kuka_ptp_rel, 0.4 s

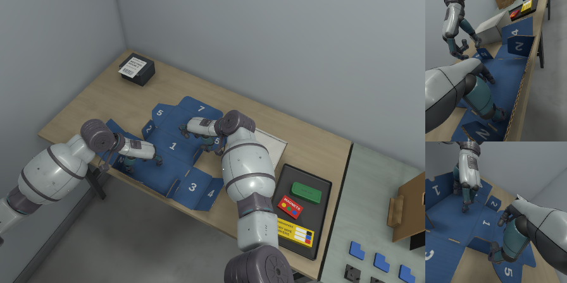R joints 71 18 -62 57 95 -61 -62, 807 24 78, 1 14 -99, 12 98 14, 31, tips 23 23 137, 23 96 140, 9 54 93. L joints 28 22 -17 100 43 -74 -26, 651 152 22, 1 0 -100, -69 73 -1, 55, tips 22 -5 153, 21 -108 154, 8 -54 91. Torso joints 544. Base. Camera 284 -232 987, 52 18 -84, 45 -89 8

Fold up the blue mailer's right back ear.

R: PTP_REL {A1 -0.89, A2 -5.74, A3 0.07, A4 -6.98, A5 -1.20, A6 2.06, A7 -2.88}
R: GRIP(31.8)
R: SET_thumb({thumb_x 0.4, thumb_y -0.6, thumb_z 0.9})
L: PTP_REL {A1 -0.02, A2 0.00, A3 -0.01, A4 0.08, A5 -0.04, A6 -0.02, A7 0.04}
L: GRIP(52.2)
